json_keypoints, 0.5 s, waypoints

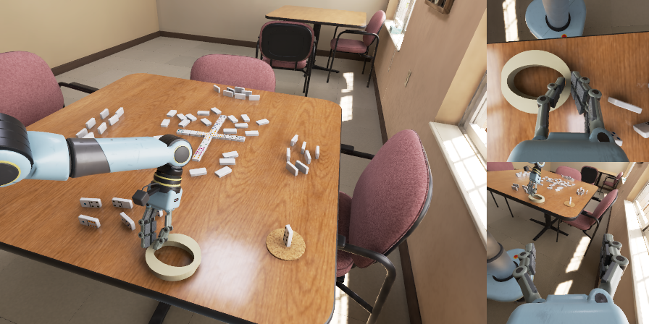R 356 -350 948, 37 88 -28, 92 -32 20, 104. L 319 362 775, -39 -31 -87, -63 78 1, 11. Camera 276 -134 1345, 40 71 -57, 89 -46 4
{"right": {"points": [311.8, -455.8, 981.9, 299.0, -329.6, 935.6, 413.7, -369.8, 960.2]}, "left": {"points": [366.2, 398.9, 879.3, 309.3, 373.8, 775.5, 329.0, 349.5, 775.2]}}

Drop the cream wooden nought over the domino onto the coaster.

{"right": {"points": [311.6, -456.6, 981.7, 298.8, -330.3, 935.4, 413.5, -370.6, 960.1]}, "left": {"points": [381.9, 391.0, 946.8, 338.3, 348.7, 842.8, 354.5, 336.9, 842.8]}}
